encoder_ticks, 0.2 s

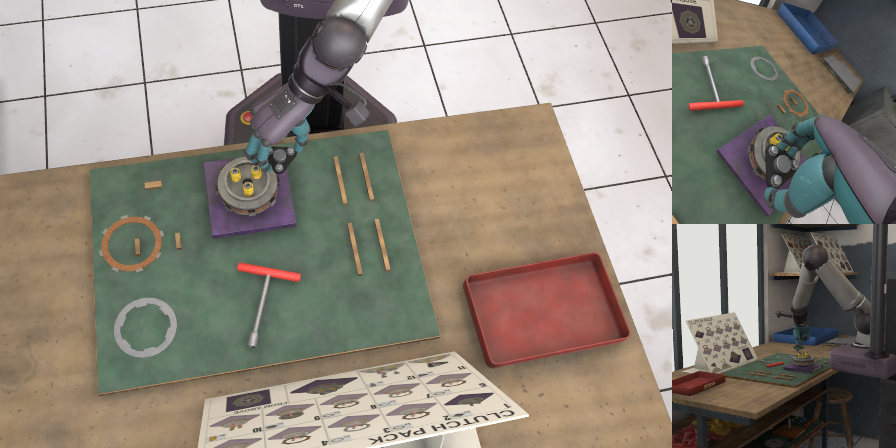R joints -61 44 -69 123 20 21 48, 463 -54 956, 0 1 -100, 51 -86 -1, 46, tips 15 15 125, 23 77 126, 6 77 125, -10 43 56, -22 42 51. Torso joints 707. Base. Camera 1056 -9 1949, -42 4 -90, 0 100 4
1350,2545,1268,3446,2279,2287,2596,46,15,15,125,23,77,126,6,77,125,-10,43,56,-22,42,51,707,0,0,2048

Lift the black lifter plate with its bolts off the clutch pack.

1182,2667,1212,3401,2323,2476,2827,32,16,29,123,23,69,125,6,70,124,-11,43,55,-22,42,51,707,0,0,2048
